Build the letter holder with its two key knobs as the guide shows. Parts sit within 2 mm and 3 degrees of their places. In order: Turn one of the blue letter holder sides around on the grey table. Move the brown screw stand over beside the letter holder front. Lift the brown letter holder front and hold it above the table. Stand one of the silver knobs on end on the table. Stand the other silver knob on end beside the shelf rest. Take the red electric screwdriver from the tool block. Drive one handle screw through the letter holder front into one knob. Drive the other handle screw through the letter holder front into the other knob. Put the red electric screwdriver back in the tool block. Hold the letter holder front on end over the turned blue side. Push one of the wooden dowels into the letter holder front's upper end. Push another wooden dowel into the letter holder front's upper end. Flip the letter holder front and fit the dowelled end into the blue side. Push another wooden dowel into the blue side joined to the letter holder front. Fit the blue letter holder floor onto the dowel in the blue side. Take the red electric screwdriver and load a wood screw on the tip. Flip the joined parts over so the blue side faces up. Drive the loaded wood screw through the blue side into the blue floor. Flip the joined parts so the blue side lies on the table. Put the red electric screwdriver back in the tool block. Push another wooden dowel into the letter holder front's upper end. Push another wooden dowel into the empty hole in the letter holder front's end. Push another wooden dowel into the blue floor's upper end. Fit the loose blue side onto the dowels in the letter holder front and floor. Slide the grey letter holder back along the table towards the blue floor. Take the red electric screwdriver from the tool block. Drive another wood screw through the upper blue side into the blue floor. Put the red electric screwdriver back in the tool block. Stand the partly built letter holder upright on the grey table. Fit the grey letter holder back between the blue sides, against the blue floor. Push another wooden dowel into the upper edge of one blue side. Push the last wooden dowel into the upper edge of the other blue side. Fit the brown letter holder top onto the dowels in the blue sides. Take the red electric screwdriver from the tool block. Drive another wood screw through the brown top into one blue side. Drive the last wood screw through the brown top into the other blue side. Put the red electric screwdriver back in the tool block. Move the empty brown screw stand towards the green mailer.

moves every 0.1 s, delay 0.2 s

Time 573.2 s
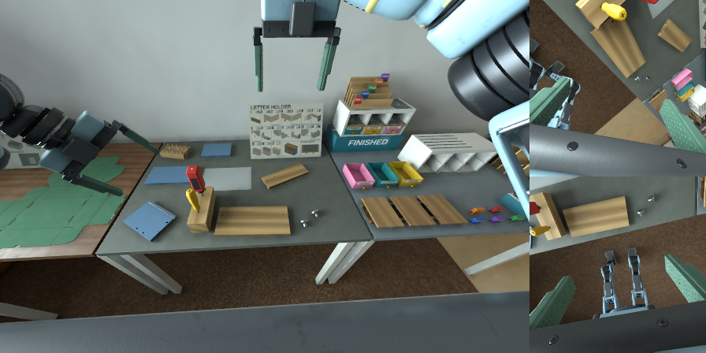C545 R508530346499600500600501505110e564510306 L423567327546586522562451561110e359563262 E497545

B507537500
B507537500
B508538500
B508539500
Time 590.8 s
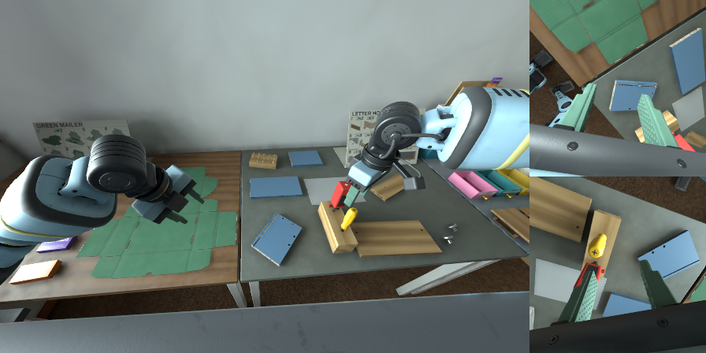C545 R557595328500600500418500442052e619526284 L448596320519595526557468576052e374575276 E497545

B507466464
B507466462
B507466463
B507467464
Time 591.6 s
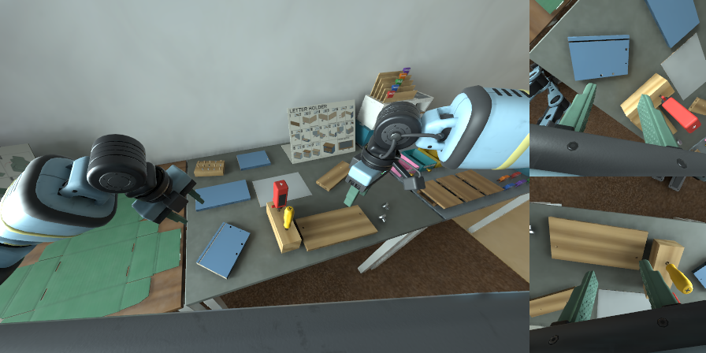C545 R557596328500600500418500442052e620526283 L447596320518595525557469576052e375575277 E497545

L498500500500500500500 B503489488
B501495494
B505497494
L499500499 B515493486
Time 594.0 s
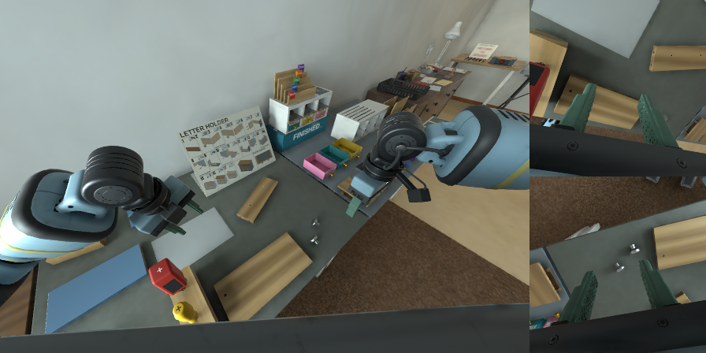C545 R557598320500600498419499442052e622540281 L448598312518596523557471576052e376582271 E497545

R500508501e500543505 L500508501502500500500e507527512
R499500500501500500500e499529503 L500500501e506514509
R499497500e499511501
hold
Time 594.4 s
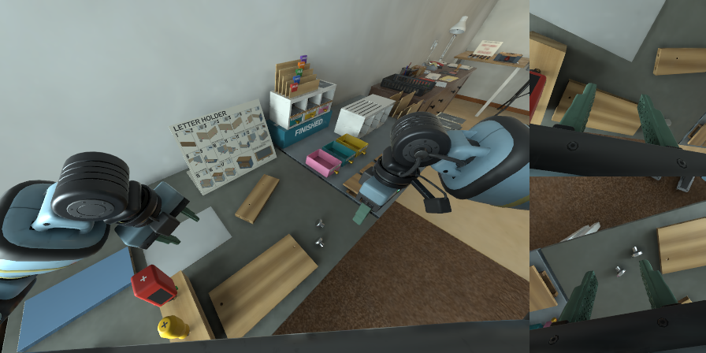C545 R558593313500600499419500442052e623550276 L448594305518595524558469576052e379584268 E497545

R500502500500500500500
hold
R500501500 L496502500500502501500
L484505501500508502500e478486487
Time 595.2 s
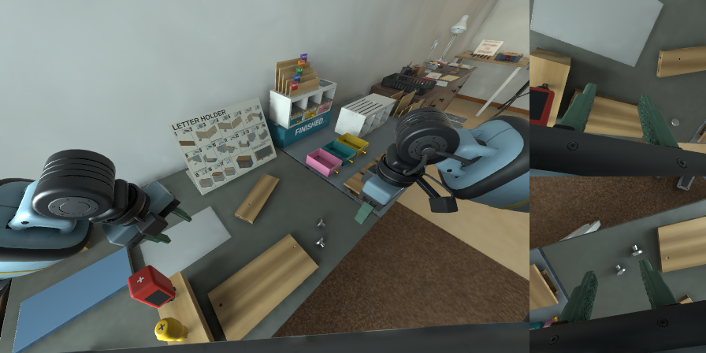C545 R557592313500600500419500442052e623552276 L441595306518596523567471569052e371578263 E497545

L450515505500524505540
L450515505500524505500
L450515505501524504540
L449515505501525504540
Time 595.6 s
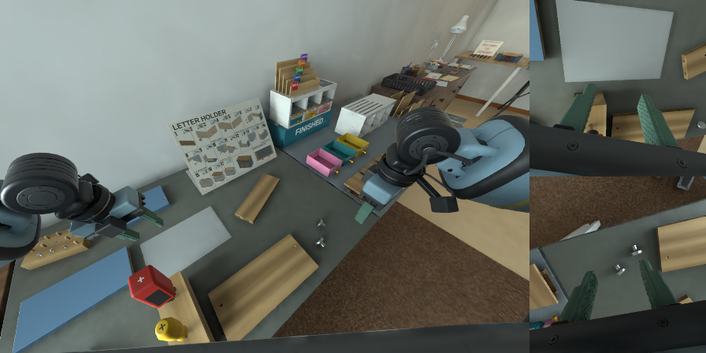C545 R558592313500600500419500442052e623552276 L418601309519597516590476538063e356567243 E497545

L449515505500525505500
L450515506500524505500
L450515506500524505500
L449515505500525505500
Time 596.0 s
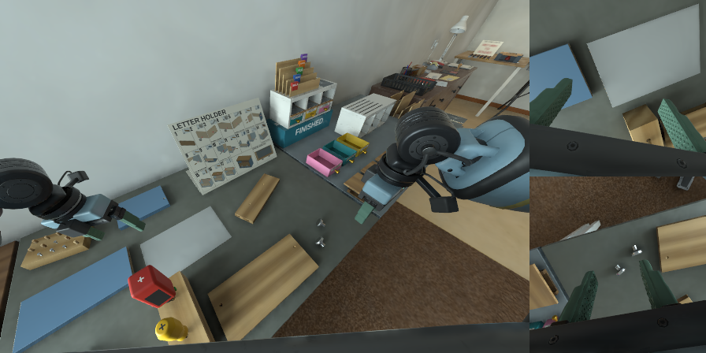C545 R558592313500600500419500442052e623552276 L398607311518598511598481507110e353563237 E497545

L449515505500525505500
L449515506501524505500
L450514506501524505500
L450514506500524505500
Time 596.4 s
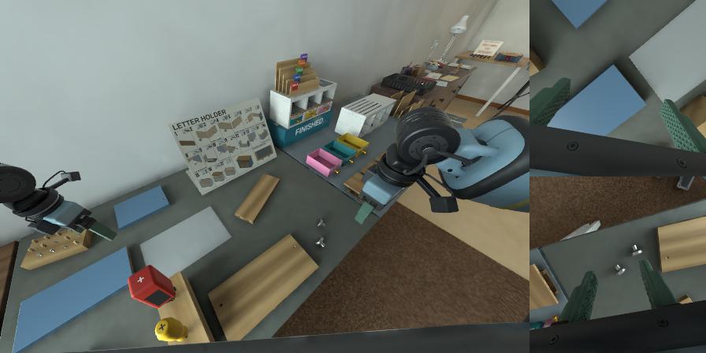C545 R558592313500600500419500442052e623552276 L376613313515599505595487471110e352562235 E497545

L449515507500524505500
L449515507501525505500
L449514507501525505500
L449514507501524505500
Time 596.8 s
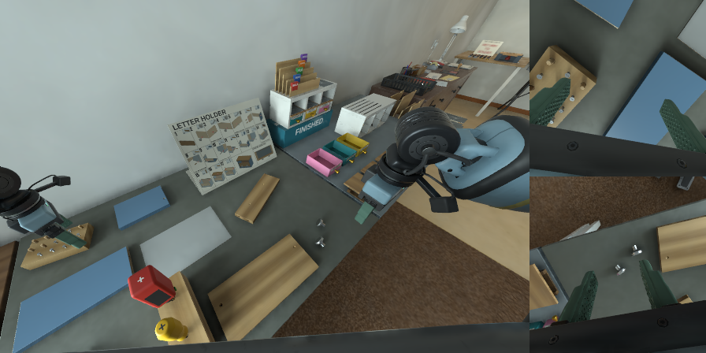C545 R558592313500600500419500442052e623552276 L351620316508600501577494436110e354565239 E497545

L452513507500523505500
L460511507500519504500
L472508505501514503500
L486504503501507502500
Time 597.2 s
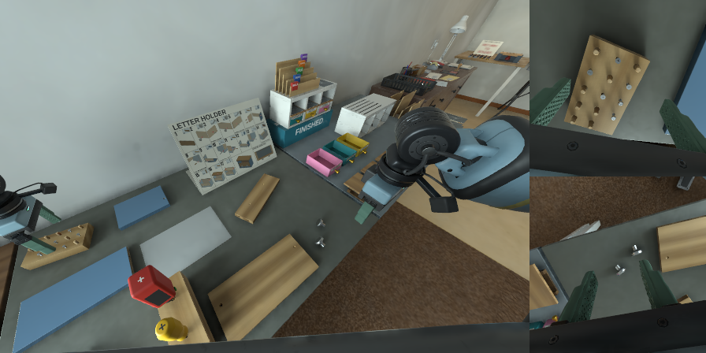C545 R558592313500600500419500442052e623552276 L332626318503600499554498416110e357567246 E497545

hold
L500499501500501501500
hold
hold
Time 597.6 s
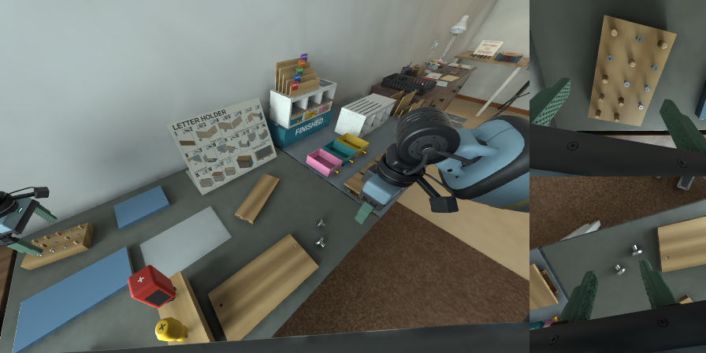C545 R558592313500600500419500442052e623552276 L324628319501600500543500409110e359567251 E497545

hold
L505511498501499500500
L508523495e498505489
L506527495501499500500
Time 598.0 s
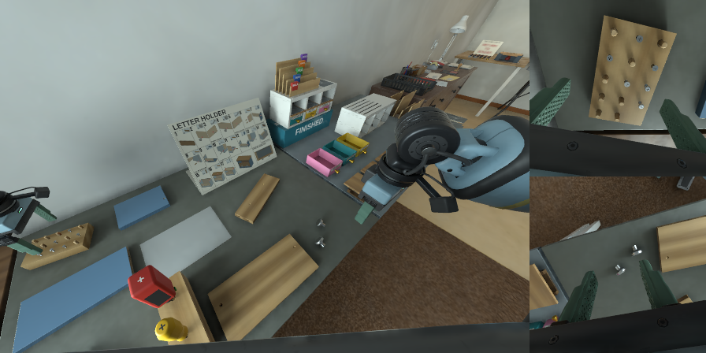C545 R558592313500600500419500442052e623552276 L324628319500600500542500409110e359567251 E497545

L503524498
L502523500
L501520500
L500511500
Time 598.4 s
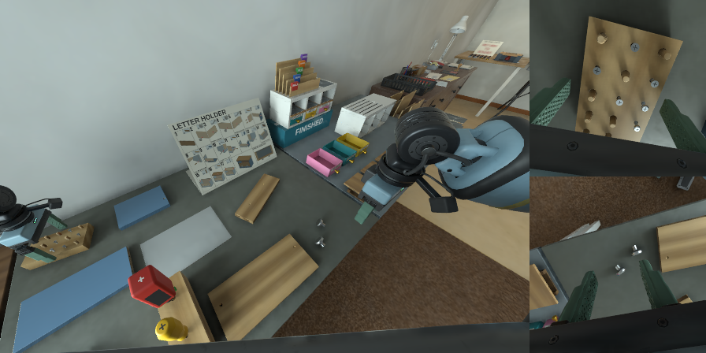C545 R558592313500600500419500442052e623552276 L327640318500600501543501410110e359571249 E497545

hold
L500500500
hold
L500500500500500500460
L500500500500500500460
L500500500500500500460
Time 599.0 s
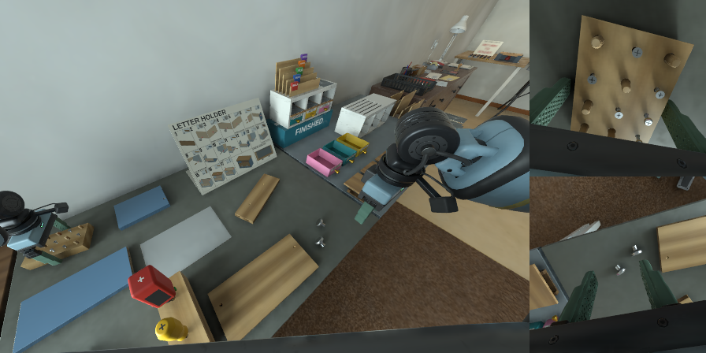C545 R558592313500600500419500442052e623552276 L327643318500600501543501410110e360573249 E497545

hold
hold
L500500500500500500460
L500500500500500500490
L500500500500500500490
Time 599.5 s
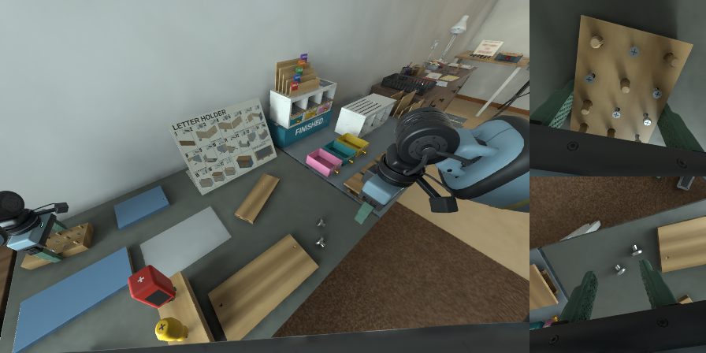C545 R558592313500600500419500442052e623552276 L327643318500600501543501410090e360573249 E497545

L500500500500500500490
hold
hold
hold
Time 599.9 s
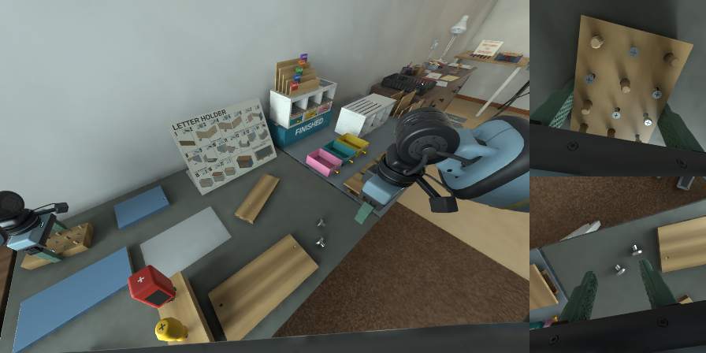C545 R558592313500600500419500442052e623552276 L327643318500600501543501410090e360573249 E497545

hold
L500499500
L500497501
L500495501
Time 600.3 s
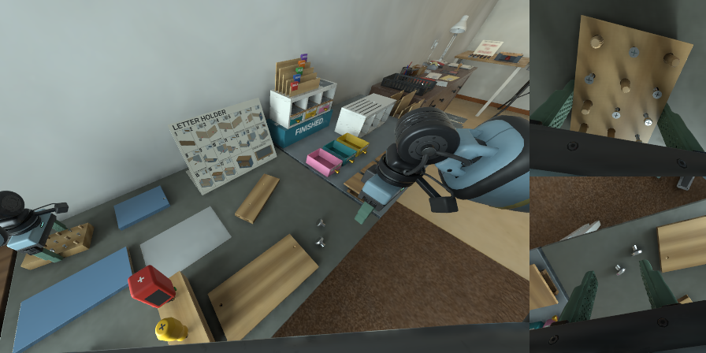C545 R558592313500600500419500442052e623552276 L327643318500600501543501410090e360573249 E497545

L500494501
L500494501500499500500
L500494501
L500494500
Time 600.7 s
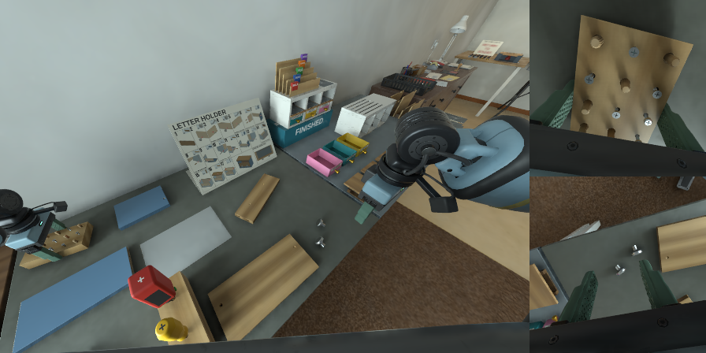C545 R558592313500600500419500442052e623552276 L327642318500600501543501410090e360572249 E497545

L500496500
hold
hold
L501486501
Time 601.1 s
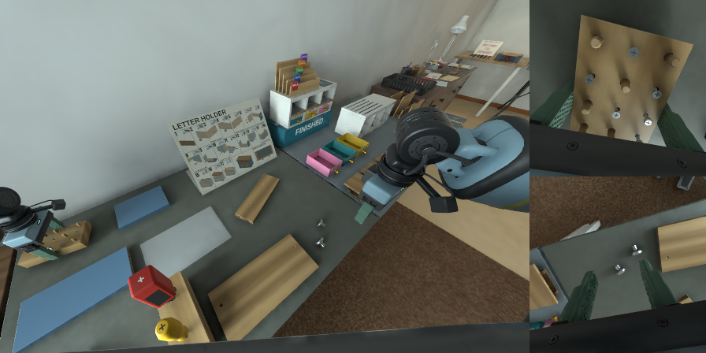C545 R558592313500600500419500442052e623552276 L327640318500600501544501410090e360571249 E497545

L503472502
L512465504500499500500
L524469507500499500500
L535476512
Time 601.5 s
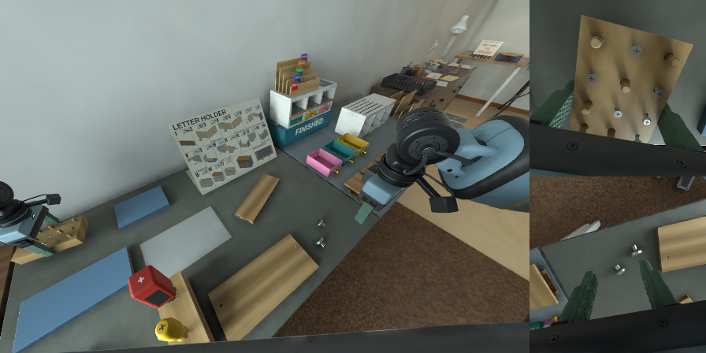C545 R558592313500600500419500442052e623552276 L328633319500600501544501410090e359569248 E497545

L543483514
L546487514500499500500
L546487514e504501509
L547487514e505501512
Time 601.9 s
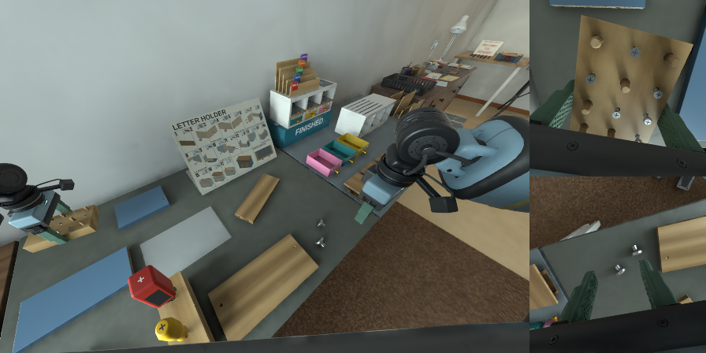C545 R558592313500600500419500442052e623552276 L346623324499600501545501411090e358568247 E497545

L547487514e507503515
L547488514e510505517
L546487515500499499500e512505520
L546488514e513505521
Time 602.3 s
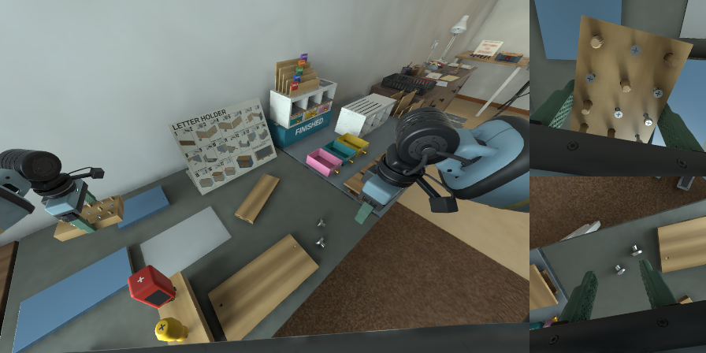C545 R558592313500600500419500442052e623552276 L364618330499600501546501411090e360568252 E497545

L546489514
L547488514500500500500
L547489514
L547490514
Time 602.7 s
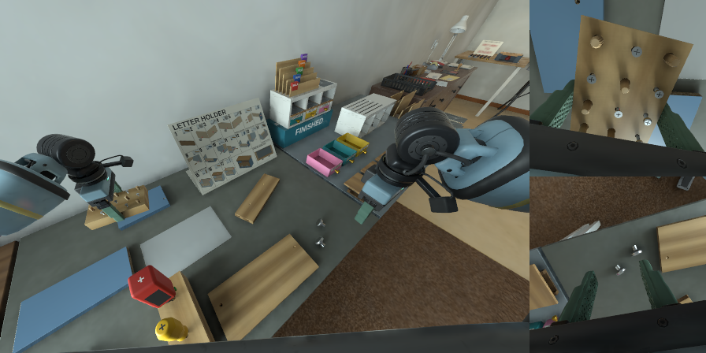C545 R558592313500600500419500442052e623552276 L384613336500600501547501412090e365571260 E497545

L547492514500499500500
L548493515e521494526
L547494514e522492526
L547494514e527497525
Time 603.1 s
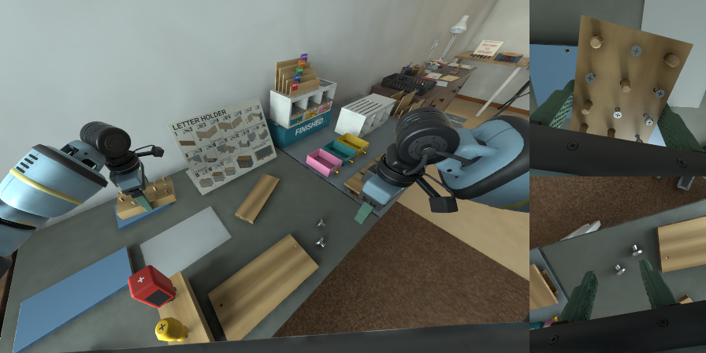C545 R558592313500600500419500442052e623552276 L405610342500600500547500412090e375573271 E497545

L548496514e528495524
L548497514e528490524
L548496514e531492523
L548496514e535496521
